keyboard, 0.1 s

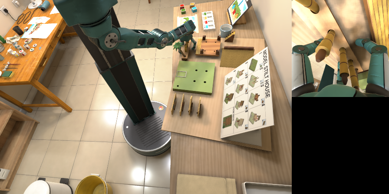R 108 948 995, 0 100 0, 24 0 -97, 89, tips 0 -53 153, 46 27 152, -46 26 152. Base. Camera 975, -17 83 53, 98 20 0

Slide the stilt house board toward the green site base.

> x7 thumb 0 5 0 index -5 -3 0 middle 5 -3 0
